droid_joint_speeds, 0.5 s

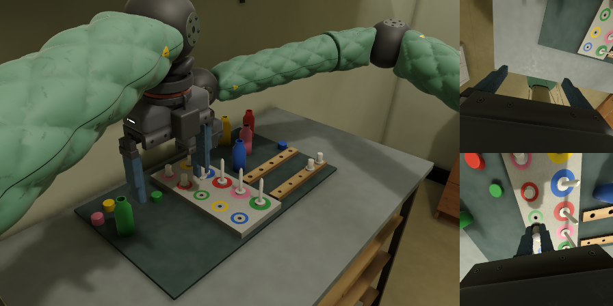R joints 100 27 -100 96 -82 84 -112, 797 -3 103, 0 0 -100, 0 -100 0, 15. L joints 118 57 -95 123 -67 97 -113, 597 240 301, 0 0 -100, 0 -100 0, 110. Torso joints 588. Base. Camera 235 523 610, 57 -64 -51, -74 -67 1

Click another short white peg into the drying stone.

[-0.03, -0.01, -0.04, -0.01, -0.03, -0.05, 0.02, 1.00, 0.00, 0.00, 0.00, 0.00, 0.00, 0.00, 0.00, 0.00, 0.000, 0.000, 0.000, 0.000]
